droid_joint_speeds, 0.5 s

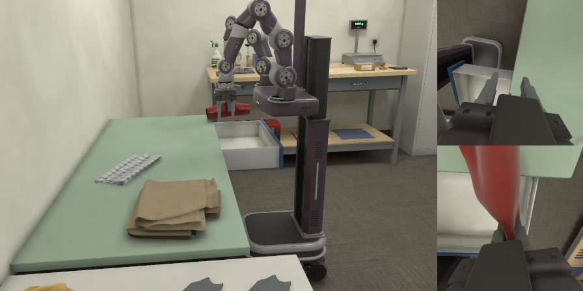R joints 42 23 29 125 2 3 -58, 257 -363 212, 1 0 -100, 25 -97 1, 23. L joints 4 4 22 128 -1 26 86, 321 206 319, -1 1 -100, 100 -1 -1, 51. Torso joints 714. Base. Camera 465 1915 759, -6 -94 -32, -100 7 -2

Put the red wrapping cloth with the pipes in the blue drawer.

[0.19, 0.10, -0.11, 0.20, -0.03, -0.19, 0.11, 0.85, 0.00, -0.07, 0.14, -0.08, 0.00, 0.00, 0.00, 0.46, 0.007, 0.000, 0.000, 0.000]
